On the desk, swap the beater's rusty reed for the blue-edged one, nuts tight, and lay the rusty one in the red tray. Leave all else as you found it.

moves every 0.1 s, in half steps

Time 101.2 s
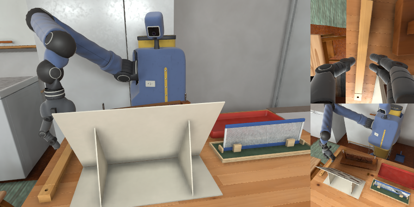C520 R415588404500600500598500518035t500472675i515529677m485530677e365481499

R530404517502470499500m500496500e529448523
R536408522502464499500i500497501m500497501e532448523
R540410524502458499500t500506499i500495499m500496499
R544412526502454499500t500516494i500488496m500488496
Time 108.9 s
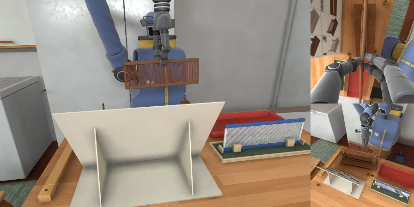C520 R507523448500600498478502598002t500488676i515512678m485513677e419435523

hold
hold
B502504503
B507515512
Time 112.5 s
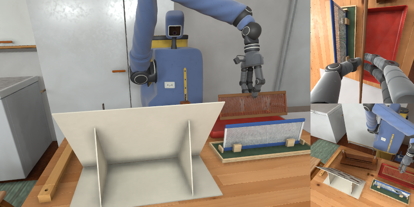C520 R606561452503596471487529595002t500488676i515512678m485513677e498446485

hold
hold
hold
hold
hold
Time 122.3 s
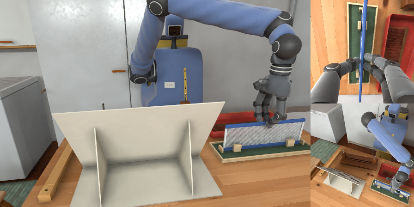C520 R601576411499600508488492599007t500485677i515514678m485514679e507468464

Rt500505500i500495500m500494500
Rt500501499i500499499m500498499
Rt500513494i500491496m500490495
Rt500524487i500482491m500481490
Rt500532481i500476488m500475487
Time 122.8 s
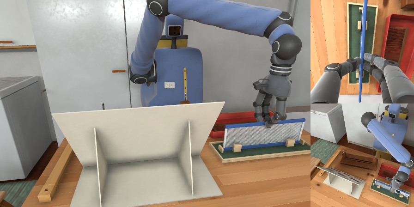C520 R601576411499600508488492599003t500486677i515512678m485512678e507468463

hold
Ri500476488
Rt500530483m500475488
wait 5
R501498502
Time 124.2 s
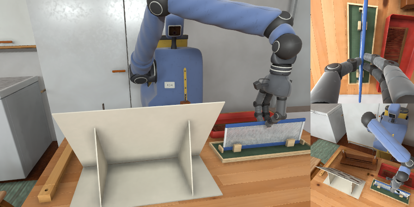C520 R601575411499600508488492599002t500488676i515512677m485512678e507468464

R503468503
R501462504e511480522
R497446505e510470531
R493428511500498500500e506464539
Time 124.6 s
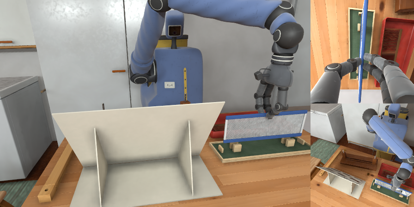C520 R601566411499600508488492599002t500488676i515512677m485512678e508463469

R485410520500490500500e504452551
R476402528500482500500e500444562
R470398533500474500500e499438571
R467402535500470500500e501440577
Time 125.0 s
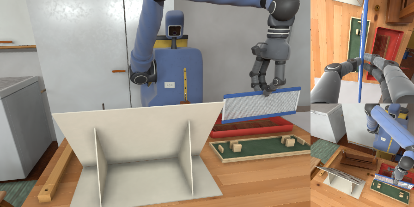C520 R596545417499600507475493597002t500488676i515512677m485512678e505450481

R468406537501470502500e504442580
R470414535501474502500e508450579
R476432528501480502500
R482454520501488502500
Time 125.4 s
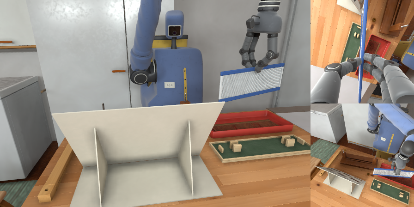C520 R590527423498600507458493590002t500488676i515512677m485512678e503439497

R493476511
hold
hold
hold
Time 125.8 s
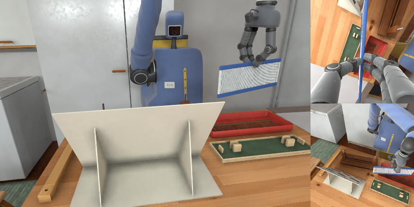C520 R588523425497600507455492589002t500488676i515512677m485512678e504438500

hold
R501500504500498500500
B500500497
B500500487
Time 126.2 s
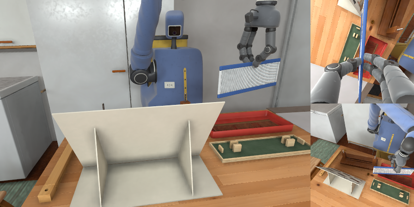C520 R587523425497600507454492589002t500488676i515512677m485512678e504437500

B500501472
B499501459
B499501447
B499501438
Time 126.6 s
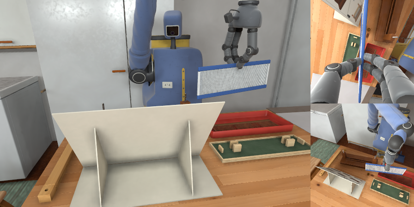C520 R571523420497600508463492592002t500488676i515512677m485512678e493437505

B499501432
B499501429
B499501428
B499501432
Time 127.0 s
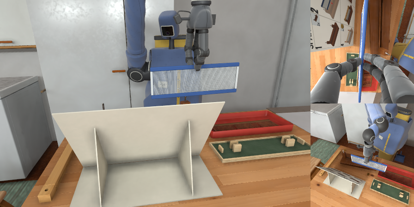C520 R530523415499600508486492599002t500488676i515512677m485512678e476437514

R503500503498500501500 B499501438
B499500447
B499500459
B500500473
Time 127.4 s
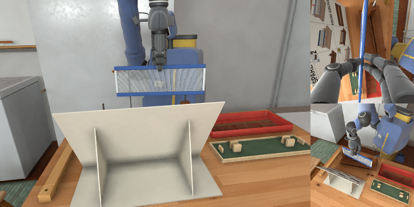C520 R501523418501600508502492600002t500488676i515512677m485512678e464437525

B500500487
hold
hold
R503498503
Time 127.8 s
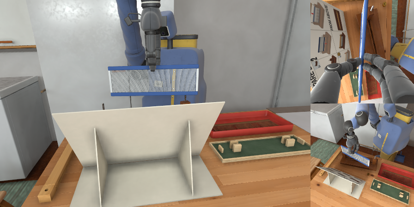C520 R497523419501600508504492600002t500488676i515512677m485512678e462437526

hold
Rt500529483m500474487
hold
hold
R500516510500496500500
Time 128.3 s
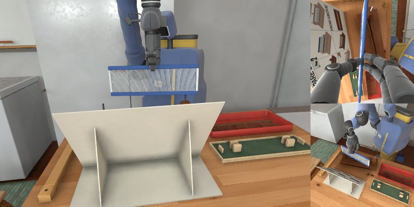C520 R497523419500600508504492600002t500488676i515512677m485511678e463437526

R498536523500492500500
R493558532500486500500
R491574539500480500500
R490582545500476500500
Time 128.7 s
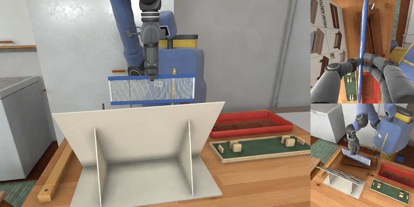C520 R496533424500600508496492600002t500488676i515512677m485511678e451438527

R491582546500472500500
R491580546500474500500
R493574542502478499500
R495558532502486499500
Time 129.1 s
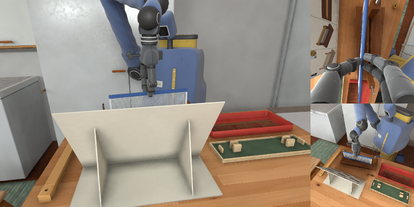C520 R493553435498600508475492596002t500488676i515512677m485511678e439441526

R498540523500490500500
R500518513
hold
hold
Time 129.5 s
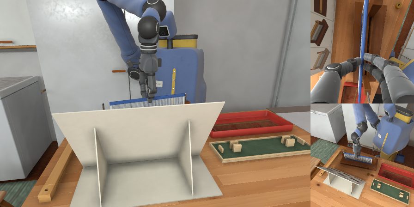C520 R492558437498600507471492595002t500488676i515512677m485511678e436442526

R503500500
hold
hold
hold
R497502521496500498500e480494519
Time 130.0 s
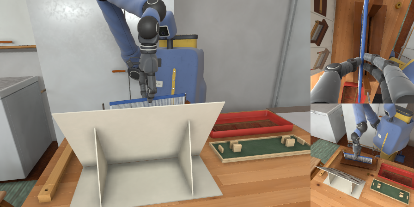C520 R492558437498600507471492595002t500488676i515512677m485511678e436442526

R490508542493500498500
R487518547490500498500
R489528540490500498500
R496528524493498498500
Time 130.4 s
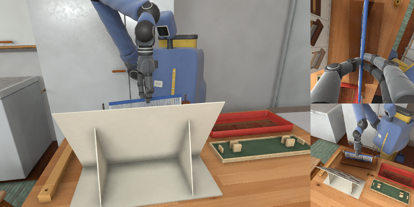C520 R489562446499600501471499596002t500488676i515512677m485511678e424442532

R500522510
R503520503
R503518503
R503510503
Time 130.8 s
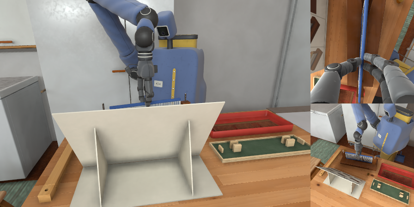C520 R489566447500600500470500595001t500488676i515512677m485511678e422444531

hold
R501508502
hold
R503506500
R503494500
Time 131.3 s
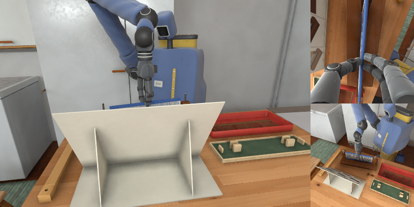C520 R489566447500600499470501595001t500488675i515512677m485511678e422444531

R501484502
R501484504
R501494507
R502506506
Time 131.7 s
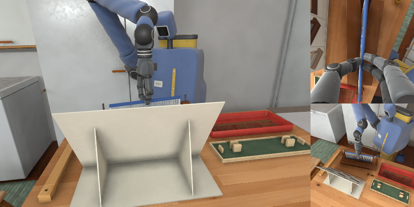C520 R489564448500600500470500595001t500488676i515512677m485511678e422443533

R501512502
R503514500
R503512500e500502497
R503506503e501498502
